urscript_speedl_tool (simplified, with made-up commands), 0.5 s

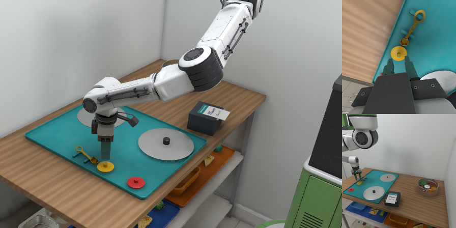R -134 821 1129, 0 100 0, -7 0 100, 32. Base. Camera 893, 5 50 86, 100 -10 0

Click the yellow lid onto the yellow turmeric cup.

speedl(in_tool([0.001, -0.001, 0.013, 0.00, 0.00, 0.09]), a=5)
rq_move(167)
set_base([0.000, 0.000, 0.000])
